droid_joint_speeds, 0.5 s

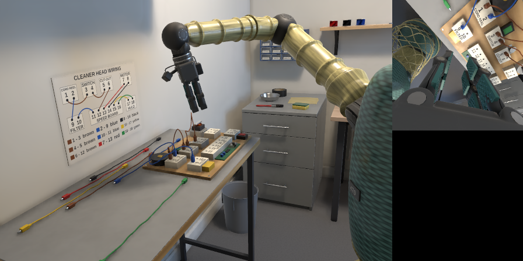R joints 146 57 48 110 -55 -101 28, 587 -359 246, -24 -6 -97, 24 -97 0, 30. Torso joints 476. Camera 500 701 499, 9 -95 -31, -100 -7 -6

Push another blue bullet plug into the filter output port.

[0.08, -0.34, -0.44, -0.29, -0.12, -0.22, -1.17, 0.73, 0.000]
